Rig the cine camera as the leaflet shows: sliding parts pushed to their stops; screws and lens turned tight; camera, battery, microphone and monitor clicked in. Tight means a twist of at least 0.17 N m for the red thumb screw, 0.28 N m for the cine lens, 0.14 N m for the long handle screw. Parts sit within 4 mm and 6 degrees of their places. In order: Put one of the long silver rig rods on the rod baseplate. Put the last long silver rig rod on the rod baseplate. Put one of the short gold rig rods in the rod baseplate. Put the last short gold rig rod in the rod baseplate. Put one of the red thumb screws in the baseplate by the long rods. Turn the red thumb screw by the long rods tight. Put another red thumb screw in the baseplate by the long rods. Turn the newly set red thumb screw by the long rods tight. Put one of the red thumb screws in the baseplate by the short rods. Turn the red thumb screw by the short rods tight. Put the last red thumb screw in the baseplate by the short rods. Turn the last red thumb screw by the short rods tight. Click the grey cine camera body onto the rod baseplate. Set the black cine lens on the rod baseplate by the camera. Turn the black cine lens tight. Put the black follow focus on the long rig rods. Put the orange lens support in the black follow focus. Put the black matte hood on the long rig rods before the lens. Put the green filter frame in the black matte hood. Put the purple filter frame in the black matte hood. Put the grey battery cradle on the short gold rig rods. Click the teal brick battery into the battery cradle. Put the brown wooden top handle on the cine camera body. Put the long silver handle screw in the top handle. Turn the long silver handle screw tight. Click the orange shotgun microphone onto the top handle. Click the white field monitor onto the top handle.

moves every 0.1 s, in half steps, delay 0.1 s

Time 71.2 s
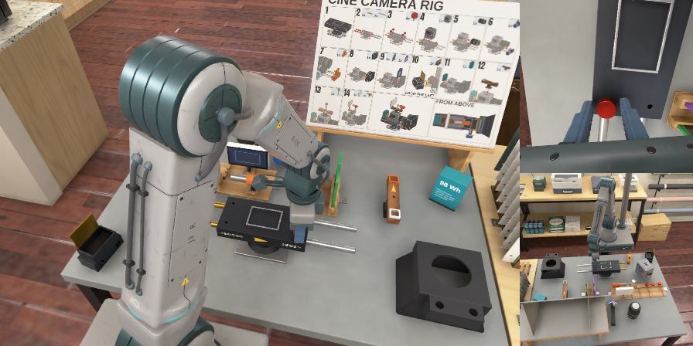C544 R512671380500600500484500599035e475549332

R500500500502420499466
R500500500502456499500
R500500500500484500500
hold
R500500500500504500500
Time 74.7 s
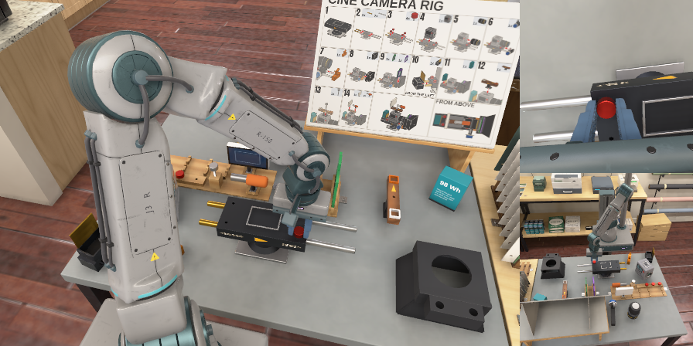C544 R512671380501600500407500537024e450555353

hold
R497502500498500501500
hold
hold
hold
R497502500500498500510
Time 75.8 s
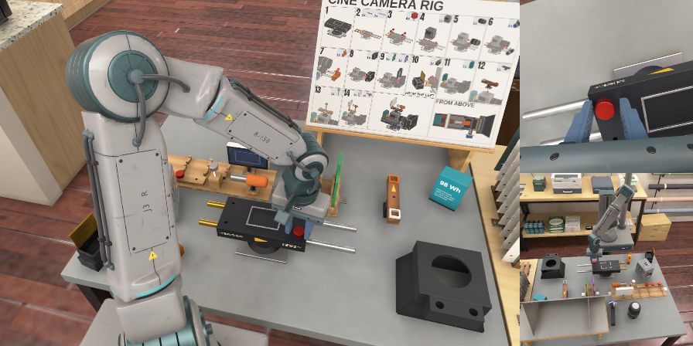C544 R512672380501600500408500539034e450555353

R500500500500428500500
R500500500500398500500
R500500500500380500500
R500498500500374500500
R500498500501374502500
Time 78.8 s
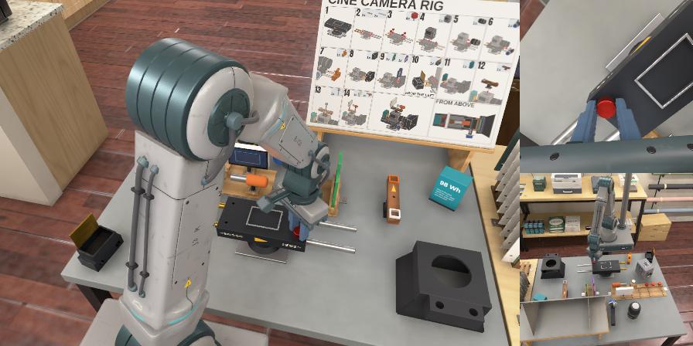C544 R512672380500600500441500581024e476549331

R498500501500514500500
R498500501500540500500
R498500501500572500500
R498500501502602499500
R498500501502620499500e484500512
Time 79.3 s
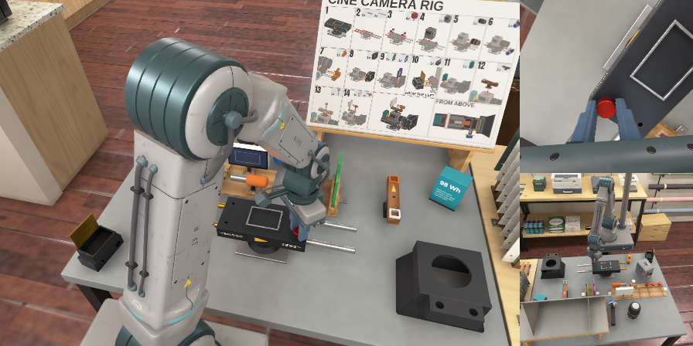C544 R512672380500600500471500596024e475549332

R498500501500626500500
R498500501501626502500
R498500501501626502500
R498500501501628502500
R498502501500628500500
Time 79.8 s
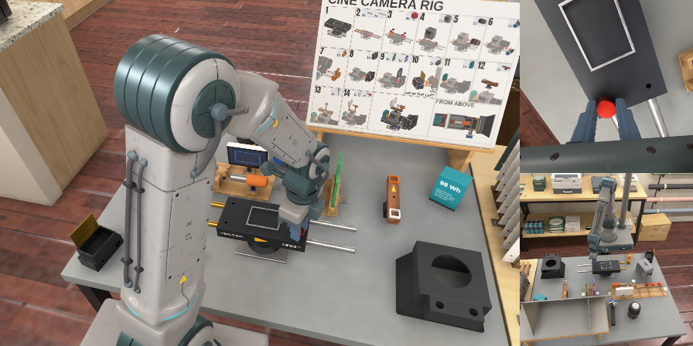C544 R512672380500600500571500570024e471549334

R498502501500626500500
R498502501500626500500
R498502501500626500500
R497502500500626500500
R497502500500626500500e480502514
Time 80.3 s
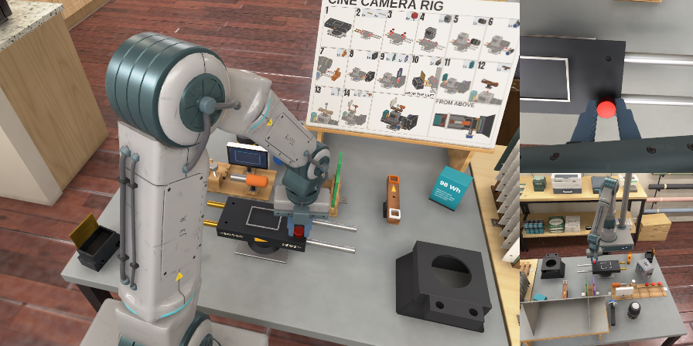C544 R512672380500600500595500468024e469549337

R497502500500626500500
R497502500500626500500
R497502500500626500500
R497502500500626500500
R497502500500626500500
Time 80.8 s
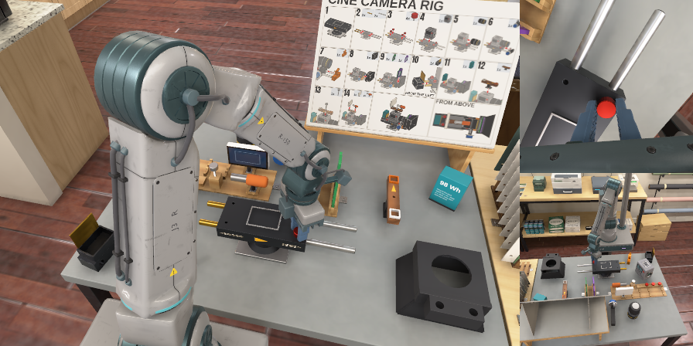C544 R512672380500600500515500401024e464550340

R497502500500628500500
R497502500500628500500e472508526
R497502500500626500500
R499504498498626501500
R499504498498626501500
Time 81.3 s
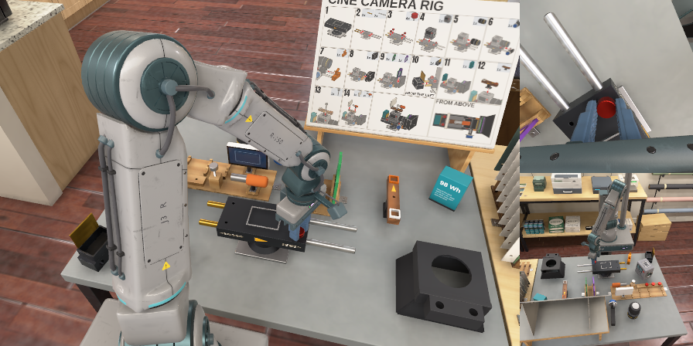C544 R512671380501600500419501442024e458552346

R499504498498626501500
R499504498498614501500
R499504498498594501500
R499504498500564500500
hold
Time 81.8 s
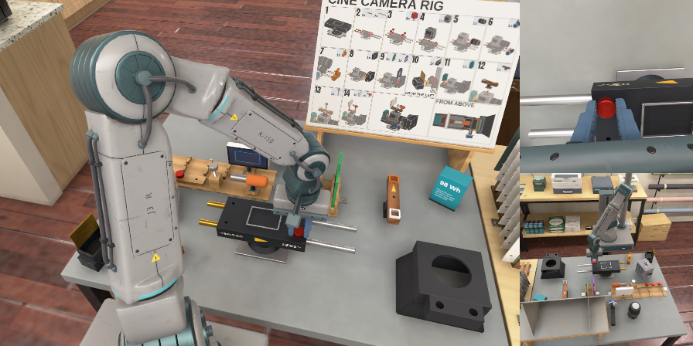C544 R512671380501600500405500532024e451555353

R499504498498508501500
hold
hold
R499504498500500500511
hold
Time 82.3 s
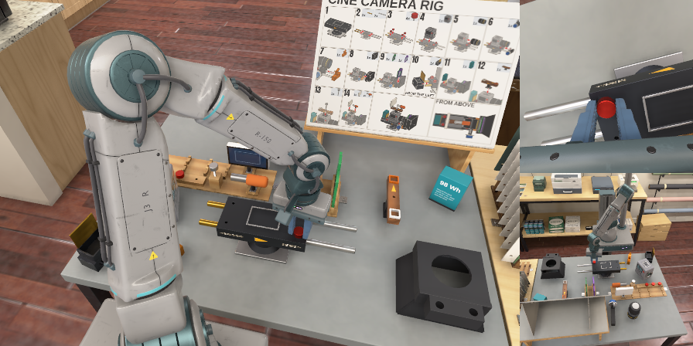C544 R512671380501600500408500540024e450555353

hold
hold
R500500500500494500500
R500500500500472500500
R500500500500444500500
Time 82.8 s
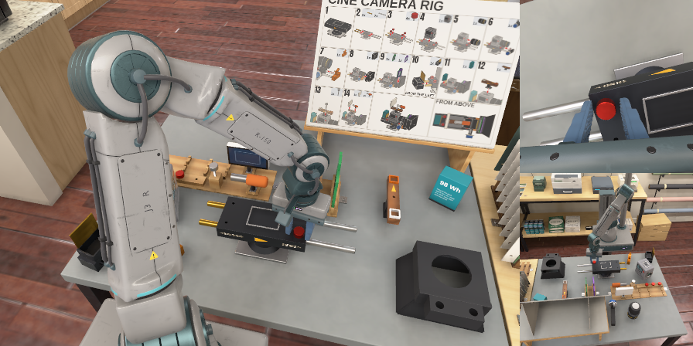C544 R512672380501600500406500533035e451555353

R500498500500412500500
R500498500500388500500
R500498500500376500500
R500500500500374500500
R500500500500374500500
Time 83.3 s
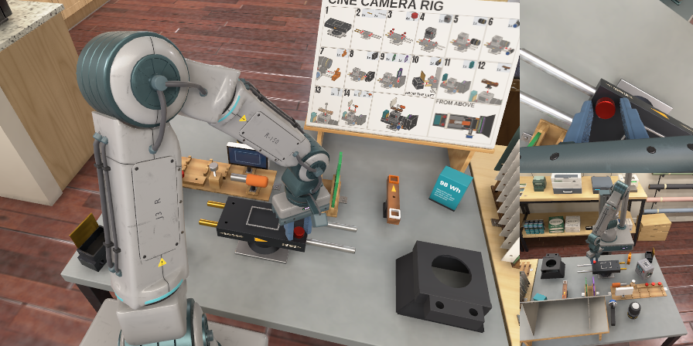C544 R512672380501600500417500444035e459551345

R500500500500374500500
R500498500500374500500
R500498500500374500500
R500500500500374500500
R500500500500374500500
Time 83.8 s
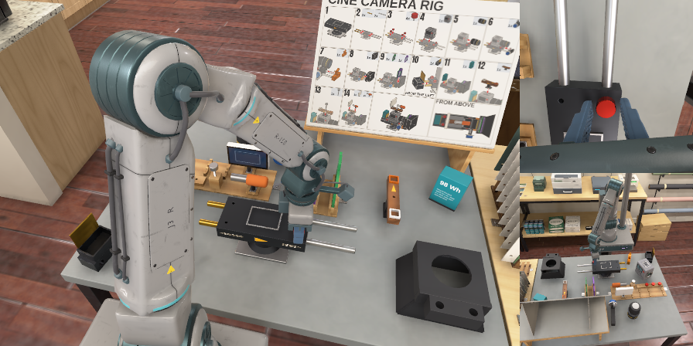C544 R512672380501600500512500401035e465550340

R500500500500376500500
R500500500500374500500
R500500500500374500500
R502498499500374500500
R502498499500374500500
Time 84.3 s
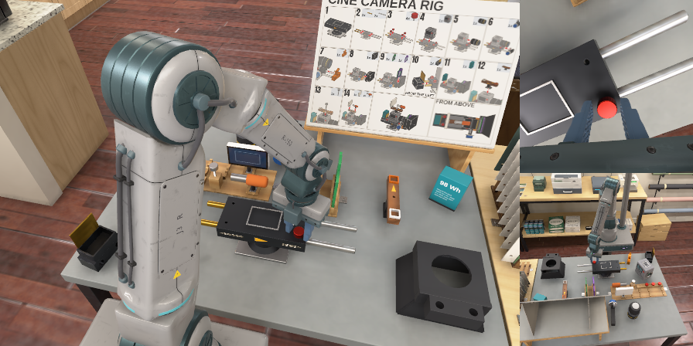C544 R512672380500600500594500465035e469549336

R500500500500374500500
R500500500499374498500
R500500500499374498500
R500500500500374500500
R501500502500374500500
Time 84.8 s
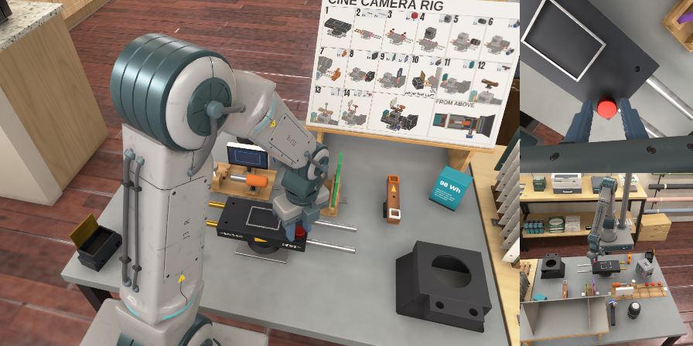C544 R512672380500600500574500568035e472549334

R501500502500374500500
R500500500500374500500
R499500498500374500500
R500500500500378500500
R500500500500396500500
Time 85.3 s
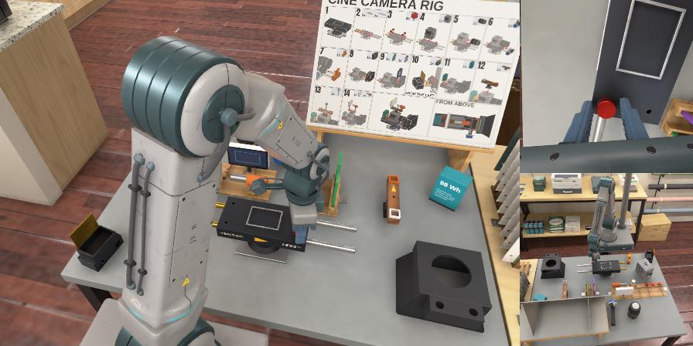C544 R512672380500600500474500597035e475549332

R500500500500422500466
R500500500500456500500
R500500500500482500500
hold
R500500500500504500500
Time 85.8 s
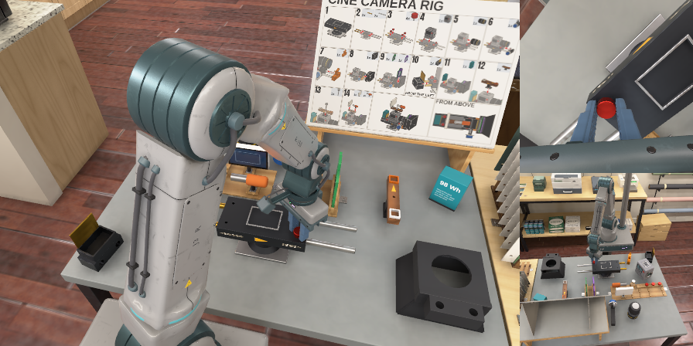C544 R512672380500600500440500580024e476549331

R498500501500528500500
R498500501500556500500
R498500501500588500500
R500500500500610500500
R500500500500622500500e482500513
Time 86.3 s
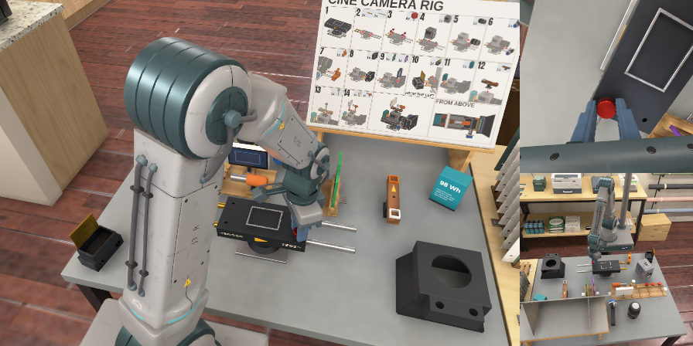C544 R512672380500600500492500600024e475549332

R500500500500626500500
R500500500500626500500
R500500500500626500500
R500500500500624500500
R500500500500626500500
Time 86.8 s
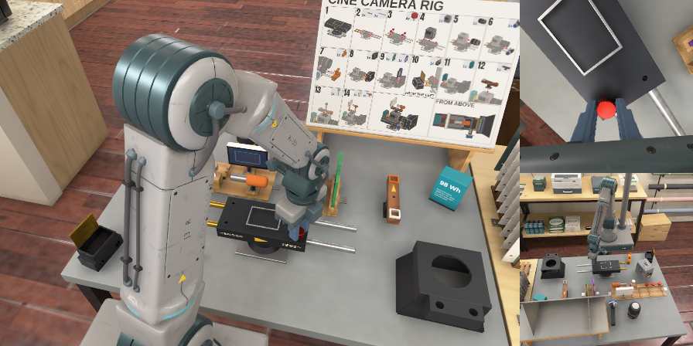C544 R512672380500600500584500554024e471549335

R500500500500626500500
R499500498500626500500
R499500498500624500500
R499500498500624500500
R499500498500626500500
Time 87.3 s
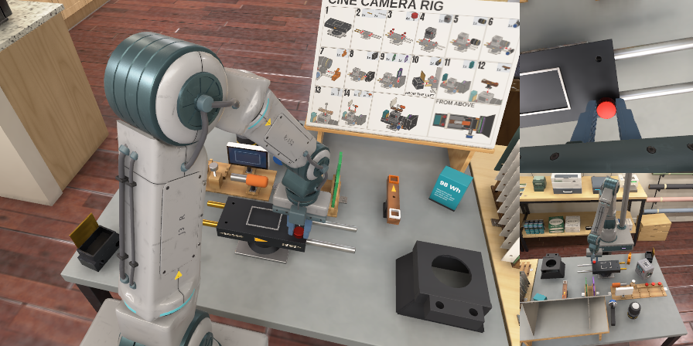C544 R512672380500600500587500450024e468549337

R499500498500626500500
R499500498500626500500e480504517
R499502498500624500500
R497502500500624500500
R497502500500626500500
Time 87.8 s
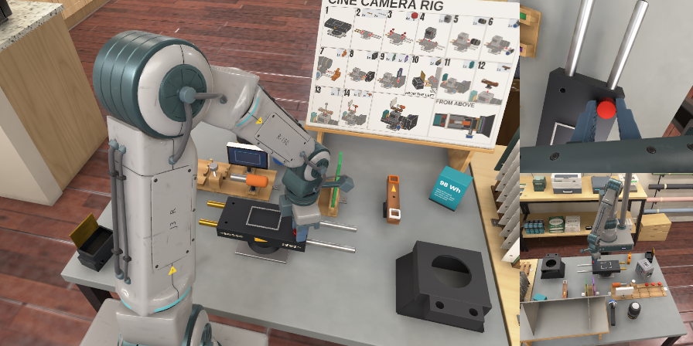C544 R512672380500600500496500400024e464550341

R497502500500626500500
R497502500500626500500
R497502500500626500500
R497502500500622500500e469512532
R499502498498604501500
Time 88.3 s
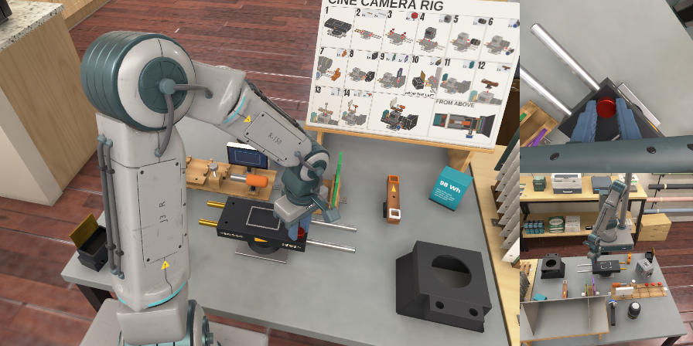C544 R512672380501600500410501456024e458552346

R499502498498582501500
R499502496500548500500
R499502496500520500500
hold
hold
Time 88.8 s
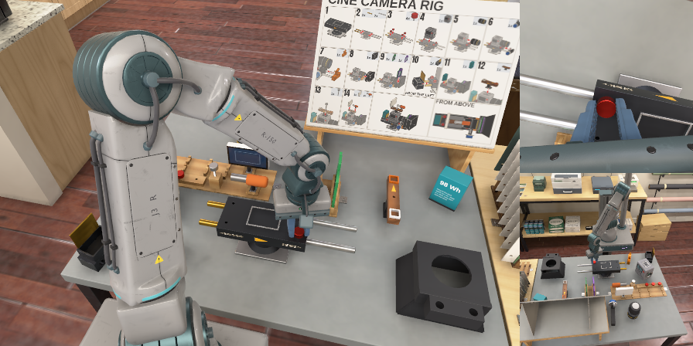C544 R512672380501600501400501493024e455553349

R497502497498528501500
R497502497498552501500
R499502498500544500500
hold
hold
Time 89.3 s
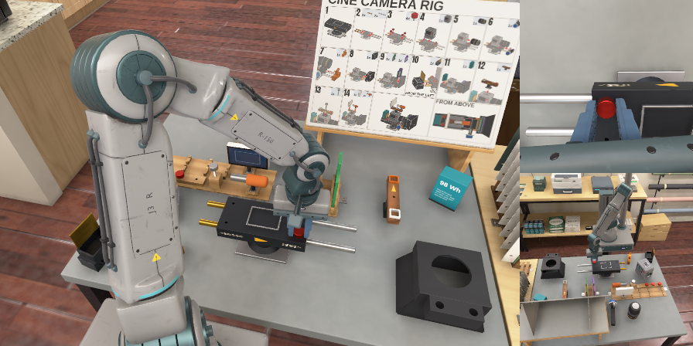C544 R512672380501600501401501517024e453554351

hold
R499502498498500501510
R499500498500500500500
hold
hold
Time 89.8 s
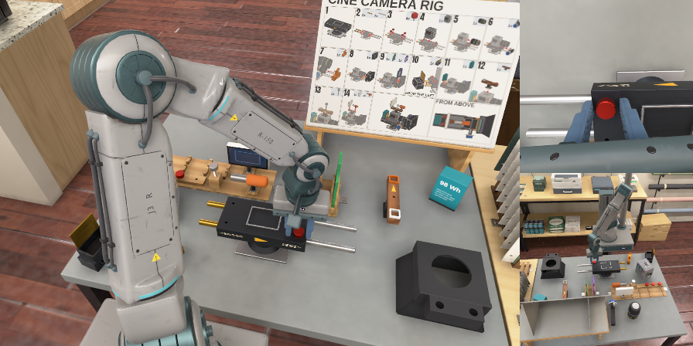C544 R512672380501600501402501517034e452554351

R501500502
hold
hold
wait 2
R498486501500498500500
R495472504500496500500
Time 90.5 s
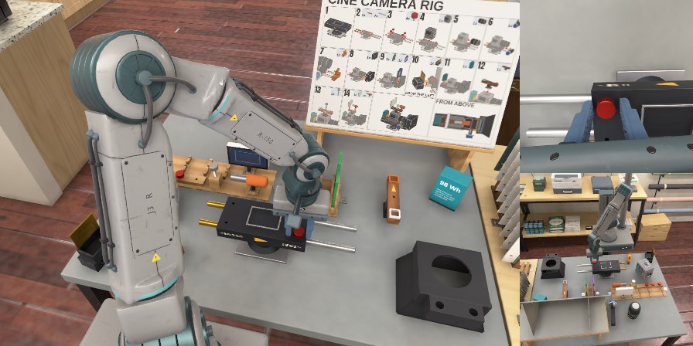C544 R512671380501600501401501517034e452554351

R483462514500484500500
R468462525500472500500
R451468542500454500500
R436478552500440500500
R429488561500428500500
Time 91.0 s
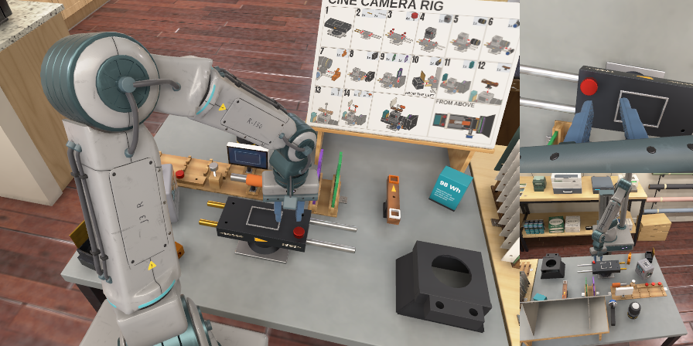C544 R503663388501600501401501487034e449550342

R426492564500424500500
R424494562500422500500
R424496562500422500500
R424498562500422500500
R427500563498422501500
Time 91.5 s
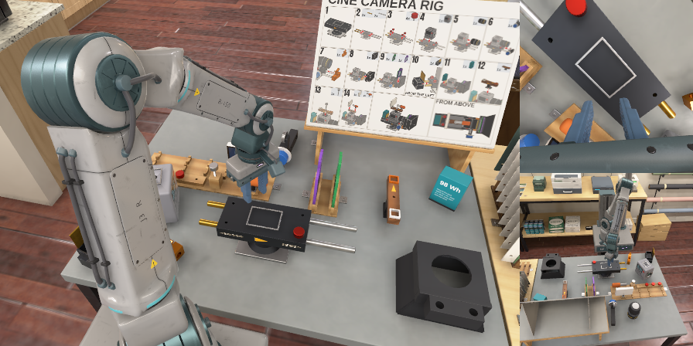C544 R484661404501600501431501428034e446551342

R429502561498422501500
R429506561500422500500
R426508561501422502500
R427510560501422502500
R429510561501424502500
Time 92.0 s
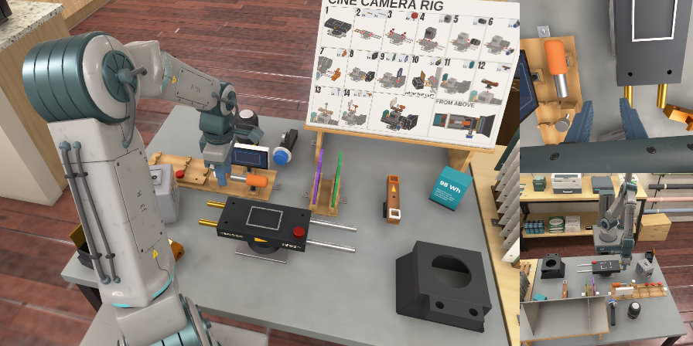C544 R465663419500600500493500400034e442554350

R429514561500422500500
R429516558500422500500
R429520558500422500500
R430524560501422502500
R432528559501422502500
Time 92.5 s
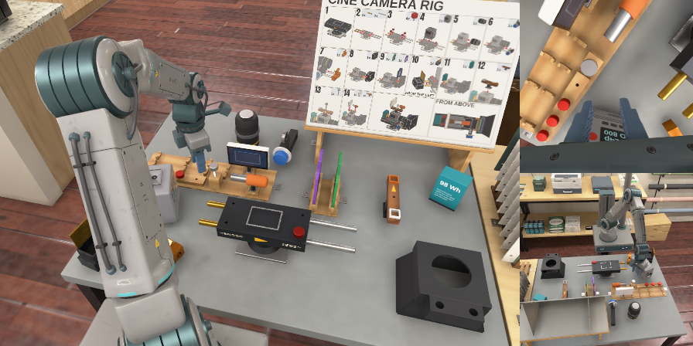C544 R447668434500600500558500418034e438561360

R435536556500424500500
R439544552500428500500e482544550
R450552543500434500500
R459554532501444502500
R477544520501460502500
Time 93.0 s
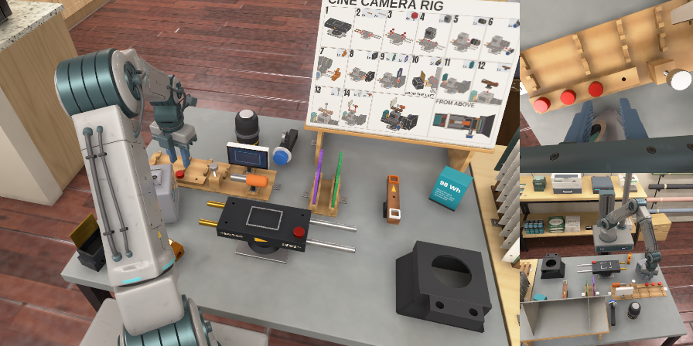C544 R432679446500600500594500465034e435571372

R488532510501476502500
R495518504500488500500
hold
hold
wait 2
R500508500
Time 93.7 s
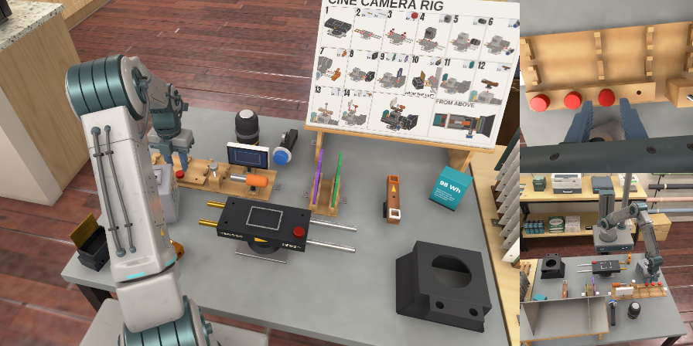C544 R431684447500600500597500476034e435574375

R500516500503500500500
R500526500
R500530500
R500530500
R500522500
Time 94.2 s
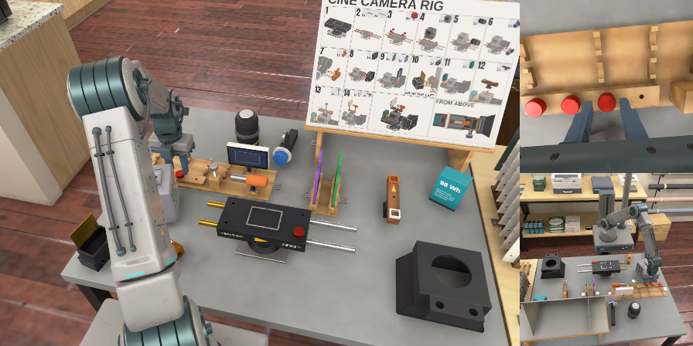C544 R431689447500600501597500476034e435577377

hold
hold
hold
R502500499500500500467
hold
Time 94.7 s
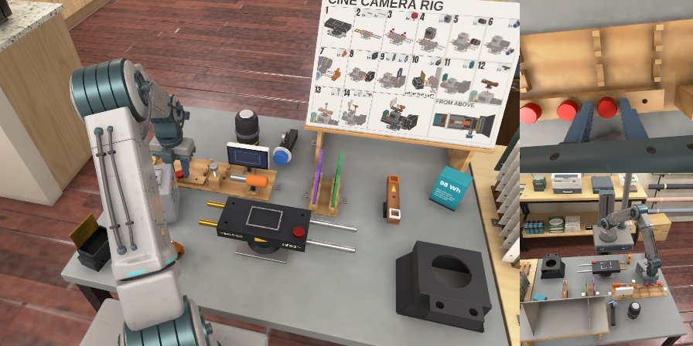C544 R431691447500600501597500476026e435577377

hold
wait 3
R500488500
R502474499
R504456499500494500500
R510444494500486500500
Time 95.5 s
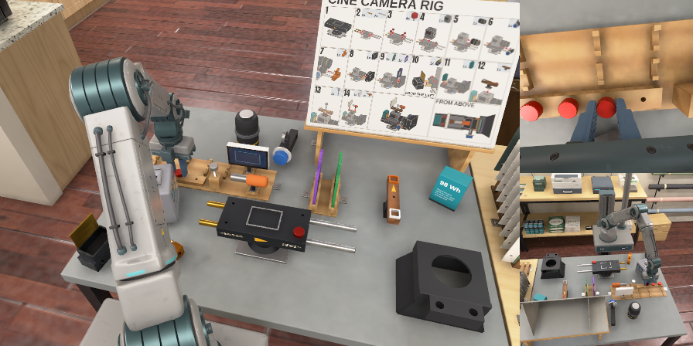C544 R431688447500600501597500477024e435575375

R525432483500472500500
R545426472500458500500
R567428458499444498500
R580438449499434498500
R591448440499428498500
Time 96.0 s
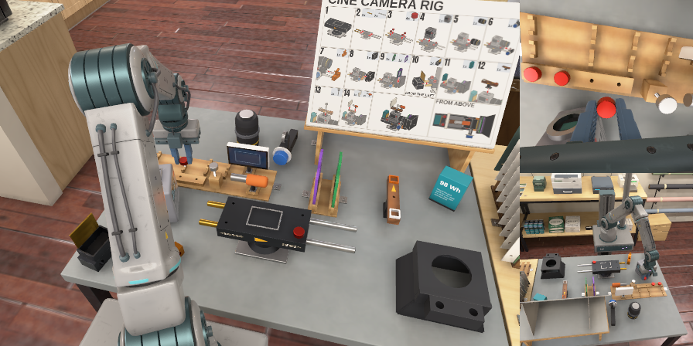C544 R441671441500600501599500511024e446563364

R597458438500426500500
R598466437500426500500
R598472437499426498500
R600478435499426498500
R603484435499426498500
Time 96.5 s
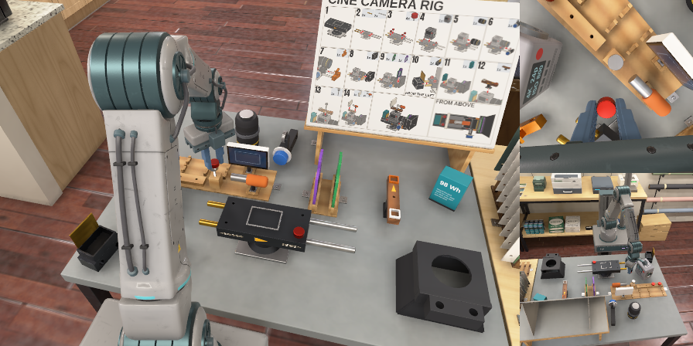C544 R466661425500600501573499568024e460553349

R604488437500426500500
R604492437500426500500
R604498434499426498500
R603504433499426498500
R601510437499428498500
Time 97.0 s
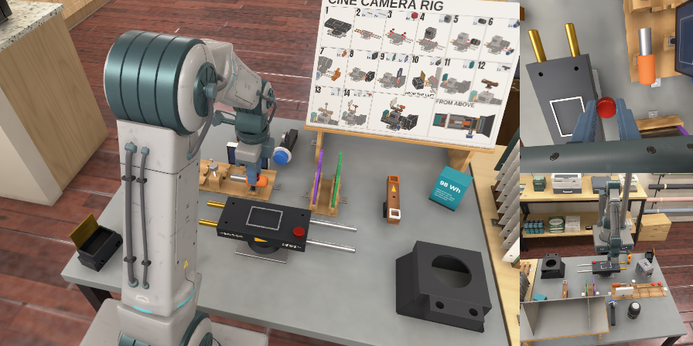C544 R492659409499600501518499598024e469550339

R597518438500432500500
R583526447500444500500
R565528460500456500500
R542524475499470498500
R525518486499482498500
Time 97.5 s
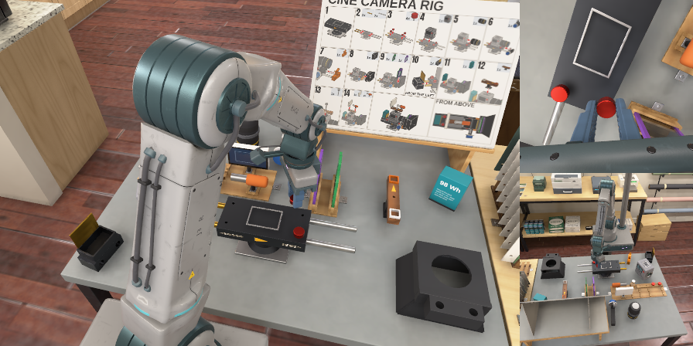C544 R513665396499600501469499595024e477551337

R510510494499492498500
hold
R500500500
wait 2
R502504499
R500510500
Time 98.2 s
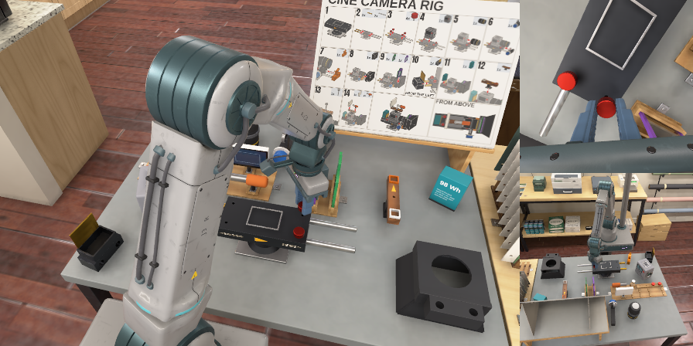C544 R515667395500600500464500593024e478551338

R500514500
R500514500
R500512500
R500510500
R500508500
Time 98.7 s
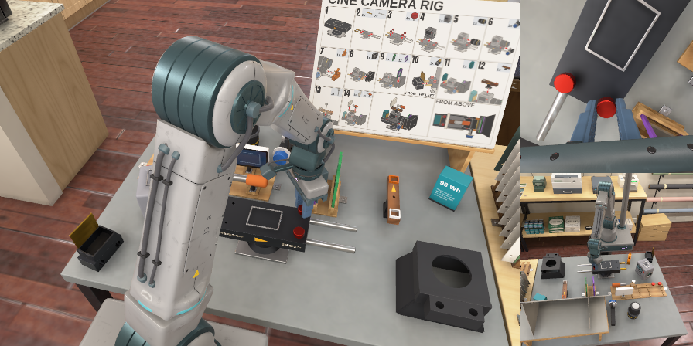C544 R515670395500600500464500593024e480552339

R500508500
hold
hold
R500502500501524502500e491500505
R500502500501552502500
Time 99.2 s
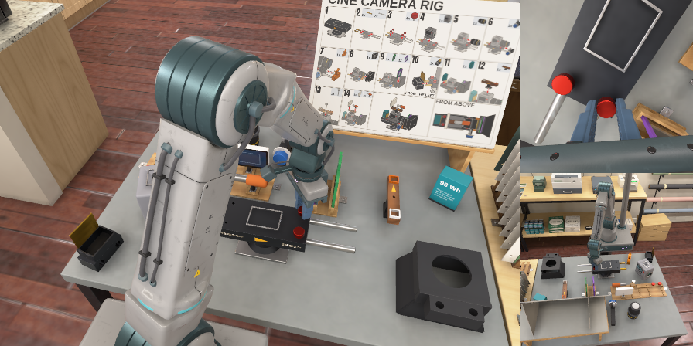C544 R516671395500600500465500594024e479553340

R500502500500584500500
R500502500500606500500
R500502500500618500500
R500502500500620500500
R500502500501620502500
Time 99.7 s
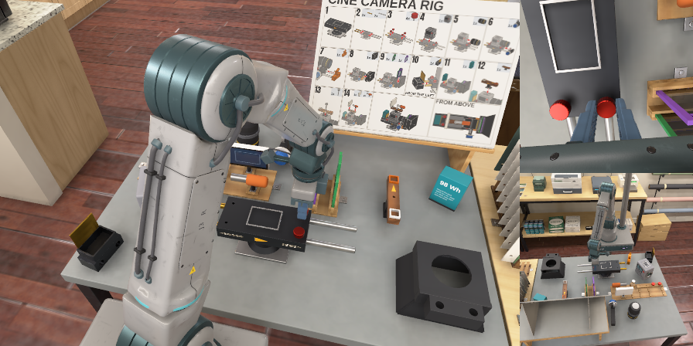C544 R516671395500600501544500590024e475553343

R500502500501618502500
R500502500500618500500
R500502500500620500500
R500502500500620500500
R500502500501620502500e474504519
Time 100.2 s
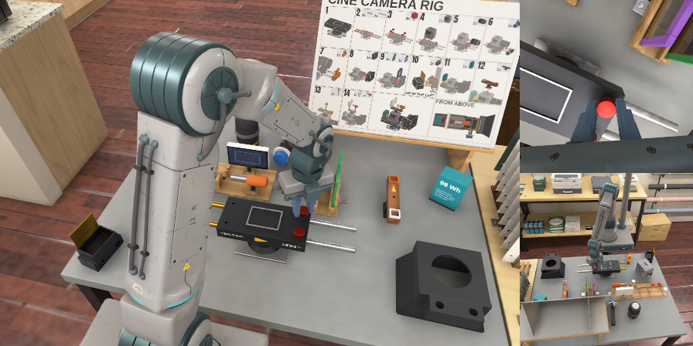C544 R516671395500600501600500509024e471553346

R499502498501620502500
R499502498498620501500
R499502498500620503500
R499504498500620503500
R499504498500620503500
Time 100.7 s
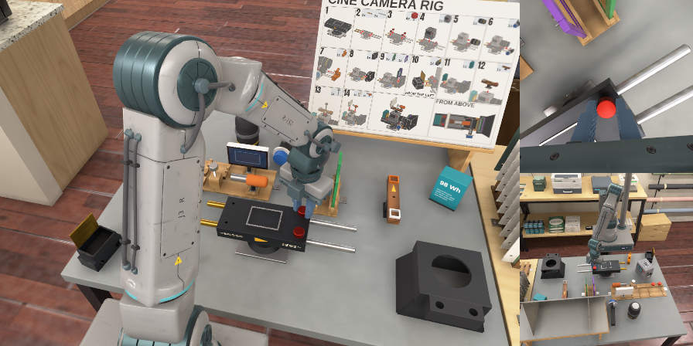C544 R516671395501600501559500419024e465554350

R499504498500620503500
R499504498500620503500e469514529
R499504498498620501500
R499504498498618501500
R499504498500618500500
